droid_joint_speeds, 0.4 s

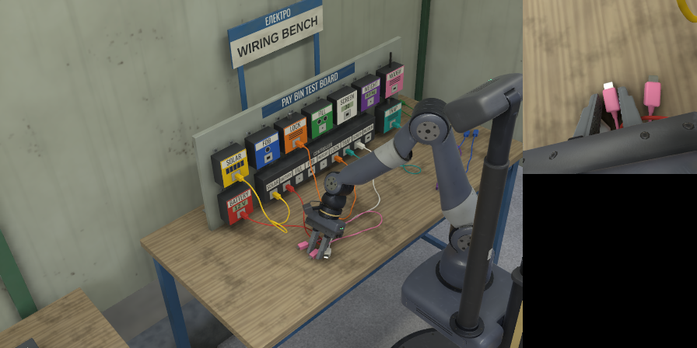R joints -32 27 103 41 43 -94, 368 313 16, -5 50 -86, 99 11 1, 26. Torso joints 405. Base. Camera -602 1150 1242, 67 -46 -58, -62 -78 -8

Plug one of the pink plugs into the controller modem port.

[0.00, 0.01, 0.00, 0.02, 0.00, -0.01, 1.00, 0.000, 0.000, 0.000, 0.000]
